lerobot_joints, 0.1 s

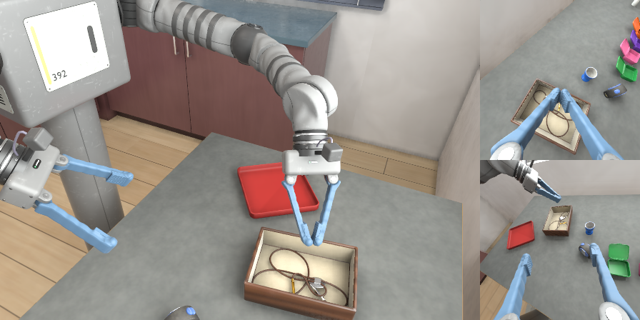R joints 17 77 -16 142 86 -61 -137, 457 -223 257, 59 50 -64, 57 -82 -12, 124. L joints 79 14 -78 61 -114 66 -31, 740 -34 180, 35 -50 -80, -83 -56 -1, 0. Camera 864 -479 692, -43 67 -60, 84 54 1
{"right_j1.pos": 17.0, "right_j2.pos": 77.1, "right_j3.pos": -15.9, "right_j4.pos": 141.5, "right_j5.pos": 85.8, "right_j6.pos": -60.7, "right_j7.pos": -137.0, "right_grip.pos": 100, "left_j1.pos": 78.8, "left_j2.pos": 14.4, "left_j3.pos": -78.1, "left_j4.pos": 60.7, "left_j5.pos": -114.3, "left_j6.pos": 65.6, "left_j7.pos": -31.1, "left_grip.pos": 0}

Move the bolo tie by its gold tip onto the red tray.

{"right_j1.pos": 17.1, "right_j2.pos": 77.1, "right_j3.pos": -15.9, "right_j4.pos": 141.5, "right_j5.pos": 85.8, "right_j6.pos": -60.7, "right_j7.pos": -137.0, "right_grip.pos": 100, "left_j1.pos": 75.3, "left_j2.pos": 15.1, "left_j3.pos": -78.1, "left_j4.pos": 61.4, "left_j5.pos": -114.1, "left_j6.pos": 62.4, "left_j7.pos": -32.5, "left_grip.pos": 23}
